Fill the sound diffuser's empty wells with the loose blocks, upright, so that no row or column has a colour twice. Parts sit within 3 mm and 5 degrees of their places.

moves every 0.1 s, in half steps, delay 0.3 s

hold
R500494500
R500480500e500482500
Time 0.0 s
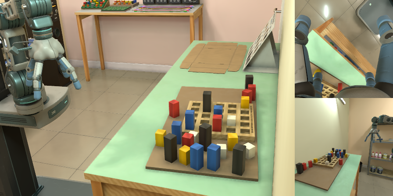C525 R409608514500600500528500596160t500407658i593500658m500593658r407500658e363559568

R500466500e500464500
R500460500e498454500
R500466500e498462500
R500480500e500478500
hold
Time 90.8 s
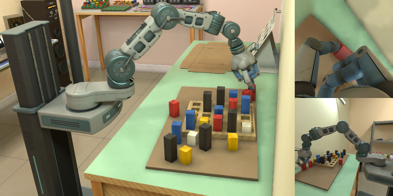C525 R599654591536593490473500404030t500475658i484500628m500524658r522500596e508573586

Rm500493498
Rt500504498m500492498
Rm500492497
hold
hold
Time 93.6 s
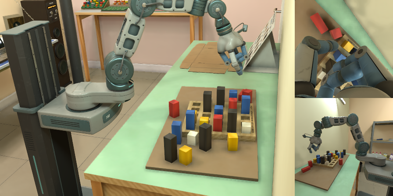C525 R581628574536593490474500404038t500472657i484500628m500528657r522500596e487556573

R500512513501484504500
R502520520502476506500
R503526524500472508500
R504528526501468510500
R504528528501466510500
R504528528501468510500
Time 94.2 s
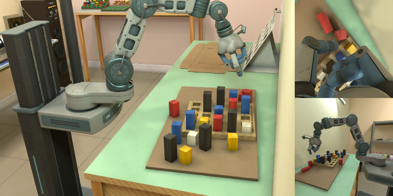C525 R581632578533594496489500401038t500472657i484500628m500528657r522500596e489558572

R504528528499468511500
R503528530499466511500
R503528530499466511500
R504528528498468509500
R504528528498468509500
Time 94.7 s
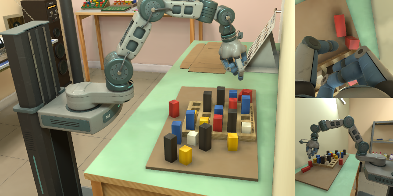C525 R582639585525597503516499401038t500472657i484500628m500528657r522500596e495561572

R504526526498470507500
R503522522498474507500
R503516518497482505500
R502510512497488503500
hold
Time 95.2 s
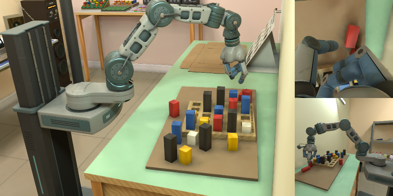C525 R582647593515599507544500410038t500472657i484500628m500528657r522500596e503567575

R501502502
hold
hold
R499474498
R499450498
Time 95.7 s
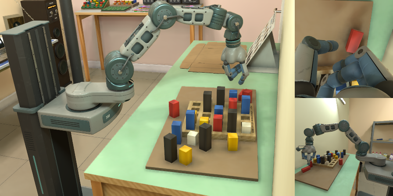C525 R583648595512599507551500414038t500472657i484500628m500528657r522500596e505570577

R499434498
R500432500501500502500
R500442500
R500460500
R500480500
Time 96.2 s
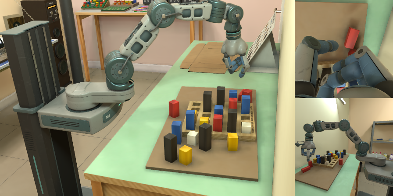C525 R583636595512599507550500414038t500472657i484500628m500528657r522500596e504568576

hold
hold
hold
R505516488503494495500
R510532472507490489500
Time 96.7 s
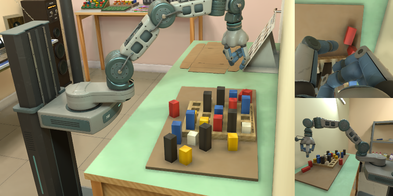C525 R583631595512599507550500414038t500472657i484500628m500528657r522500596e504568576

R519546452512484484500
R524556443513480481500
R524558443515480481500
R520552450514482483500
R514538462511486486500
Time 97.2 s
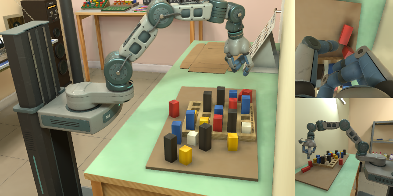C525 R587640586520597515559500419038t500472657i484500628m500528657r522500596e503567568

R510524476508490491500
R505510488
hold
hold
hold
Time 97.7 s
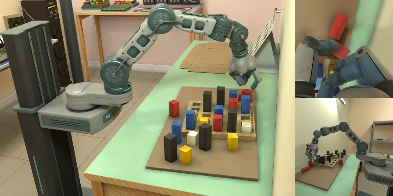C525 R590649578527593526568500427038t500472657i484500628m500528657r522500596e504569558

R500516500
R500532500
R500536500
R502526499
R500514500
hold
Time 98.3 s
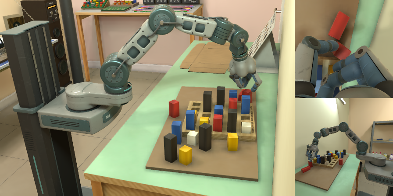C525 R590652578527593526568500426038t500472657i484500628m500528657r522500596e505570558

hold
hold
Rt500504500m500494500
hold
hold
hold
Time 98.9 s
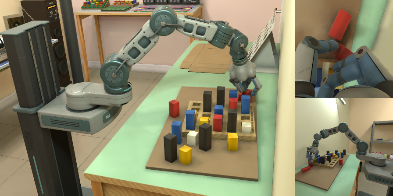C525 R591655578527593526568500426038t500472657i484500628m500528657r522500596e506571558

Rt500502500m500496500
Rt500503500m500495500
Rm500493500
Rt500504499m500493499
Rm500492498
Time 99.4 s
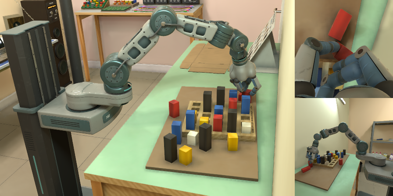C525 R591655578527593526568500426029t500475658i484500628m500523658r522500596e506571558

Rt500505498m500492496
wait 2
R498476499
R495450497500502500500
R489420491500506500500
R480406481500512500500
R464406469500520500500
R447420457500528500500
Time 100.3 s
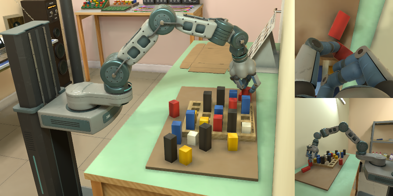C525 R590650578528593525567500426028t500475658i484500628m500522658r522500596e504569558

R437442450500534500500
R434462447501536502500
R433478445501538502500
R433488443498538501500e422474492
R431496444498536501500
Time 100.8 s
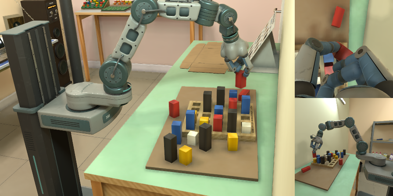C525 R580629569533592519551500414028t500475658i484500628m500522658r522500596e488558557

R431498444501536502500
R431500445501538502500
R433502445499538502500
R431508445499538502500
R434520447501538502500
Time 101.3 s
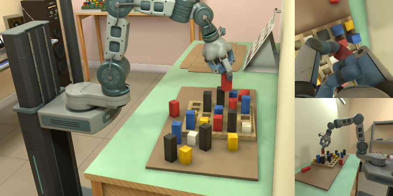C525 R562626554537592508519500402028t500475658i484500628m500522658r522500596e467551555

R439540449500534500500
R447560455498530501500
R466574471499520502500
R486578489
R497562497
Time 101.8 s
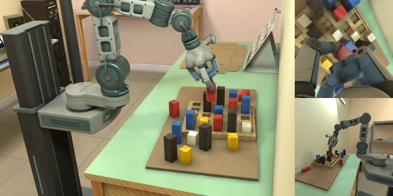C525 R544631539538592495485501401028t500475658i484500628m500522658r522500596e452550556

R498540501
R498518501
hold
hold
hold
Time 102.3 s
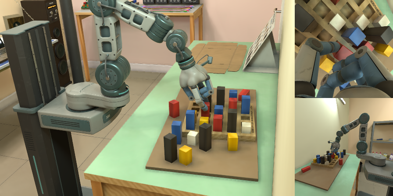C525 R540648535536593491477500403028t500475658i484500628m500522658r522500596e456550555

R500502500502502499500
R502506499504504499500
R502510499504506499500
R500512500
R501512502
R501512502
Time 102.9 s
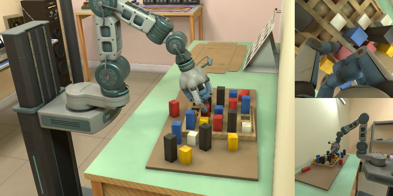C525 R540649535536593492475501403028t500475658i484500628m500522658r522500596e456550555

R502514499
R500512500
R498510501
hold
hold
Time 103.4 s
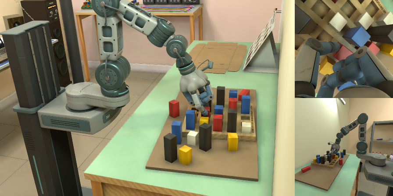C525 R540652535536593492474502404028t500475658i484500628m500522658r522500596e458550554

Rt500497500m500503500
Rt500495500m500505500
Rt500493500m500506500
Rt500497500
R500500500t500501500m500501500
Rt500504500m500497500
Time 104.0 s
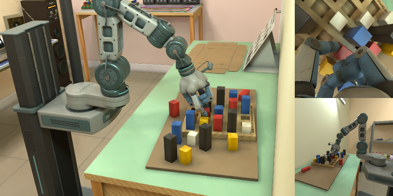C525 R540653535537593492474502404032t500473658i484500628m500524658r522500596e459550554

Rm500495500
Rm500497500
Rm500500499
Rm500501500
hold
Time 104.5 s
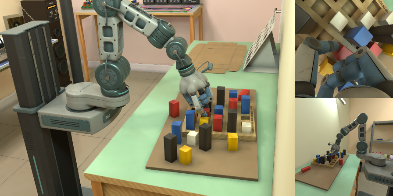C525 R540653535537593492474502404033t500473658i484500628m500525658r522500596e459550554

Rm500501500
Rt500498500m500504500
hold
hold
hold
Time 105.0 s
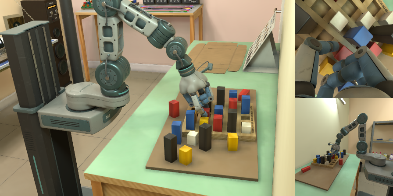C525 R540653535537593492474502404032t500473658i484500628m500525658r522500596e459550554

Rm500503500
Rm500503500
Rm500504500
hold
Rm500503501
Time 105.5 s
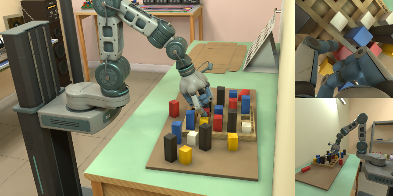C525 R540653535537593492474502404037t500471658i484500628m500528657r522500596e459550554

hold
Rm500501502
Rm500500502
Rm500499502
R500498500500498500500
R503478503498494501500
R509456508496490501500m500501499
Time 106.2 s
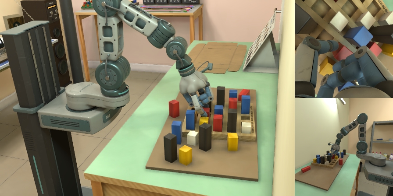C525 R540653536537593492474502404038t500471658i484500628m500528658r522500596e459550554

R522440525496480499500
R537438539498472499500
R546452549500466500500
R549472552500464500500
R550486554502464499500
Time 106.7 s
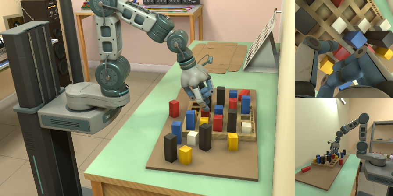C525 R542645538537593493482500402038t500471658i484500628m500528658r522500596e456550555

R550494554502464499500
R550498554502464499500
R550500554500464500500
R552500553499464498500
R552502553501464498500
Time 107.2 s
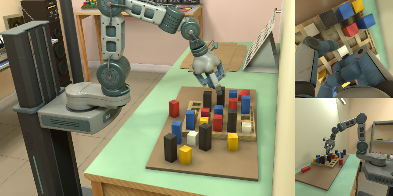C525 R556638553537593506517500401038t500471658i484500628m500529658r522500596e466551555

R549502552501464498500
R549500552501464498500
R550500554502464499500
R552504553502464499500
R551510551499464498500
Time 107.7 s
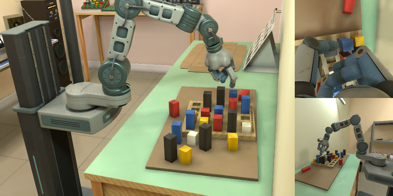C525 R569638568533592518548500412038t500471658i484500628m500529658r522500596e481555556

R550514554501464498500
R550528556502464499500
R550544550502466499500
R539560540501472498500
R525566528501482498500
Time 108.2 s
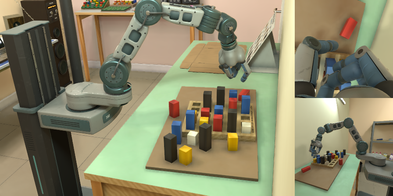C525 R581640581527592528572500431038t500471658i484500628m500529658r522500596e495562558

R512554513
R505536503500498500500
R500518500
hold
hold
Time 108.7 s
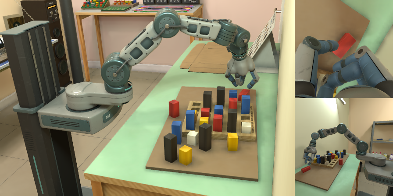C525 R589655590520592533585500447038t500471658i484500628m500529658r522500596e510575561

hold
R502522499
R502546499
R502550499
R500534500499498498500
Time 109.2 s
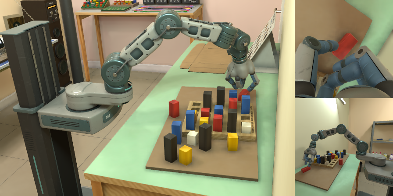C525 R589656590520592533585500448038t500471658i484500628m500529658r522500596e510575561

R500516500
R500506500
hold
hold
Rt500506500m500494500
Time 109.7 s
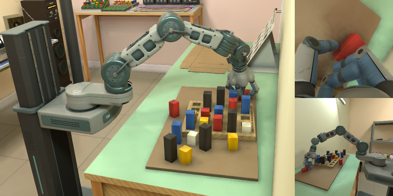C525 R590666590520592533586500449038t500471658i484500628m500529658r522500596e512578561

hold
hold
Rt500503499
Rt500504498m500495499
Rt500505498m500493498
Rt500506498m500490497
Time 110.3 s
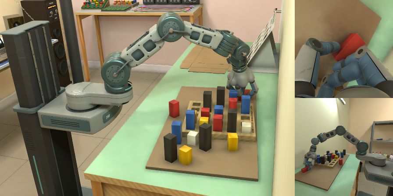C525 R590666590520592533586500448030t500476658i484500628m500525658r522500596e512578561

Rt500506498m500489496
Rt500507497m500487494
Rm500487494
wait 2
R498484501497496503500
R494470502491490505500
R491468505484482509500
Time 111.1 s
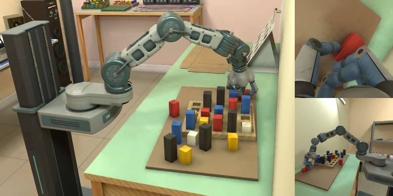C525 R590666590520592533586500448027t500477658i484500628m500523658r522500596e512578561

R490476507480476510500
R490484509476472511500
R488488508476472509500
R486492510475474507500
R486494510473474506500
